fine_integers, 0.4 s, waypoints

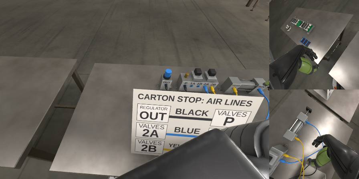R 150 -673 198, 36 45 -82, -37 -73 -57, 52, tips 15 13 124, 24 80 125, 7 80 126, -10 40 66, -21 39 60. L 360 300 344, -14 -23 -96, -74 -62 26, 20, tips 15 -30 125, 24 -64 125, 6 -64 125, -10 -40 66, -21 -39 60. Base. Head -23 52. Camera 88 -31 577, 57 -24 -79, -39 -92 0
15035,-67315,19784,-24764,6404,-3339,5226,1519,1313,12422,2388,8046,12534,653,8032,12560,-987,4004,6611,-2140,3931,5994,35960,30033,34356,26053,-12011,-505,1951,1530,-2963,12450,2409,-6390,12543,605,-6438,12532,-983,-4042,6596,-2130,-3917,5952,0,0,0,-4041,9077

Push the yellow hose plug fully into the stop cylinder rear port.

13634,-66145,22267,-24722,6244,-3242,5222,1527,1323,12486,2386,8051,12532,651,8050,12563,-992,4002,6597,-2076,3956,5838,36067,30001,34344,26108,-11899,-478,2017,1533,-2911,12454,2378,-6460,12541,636,-6496,12554,-990,-4066,6602,-2075,-3889,5945,19,-3,4,-3977,9085
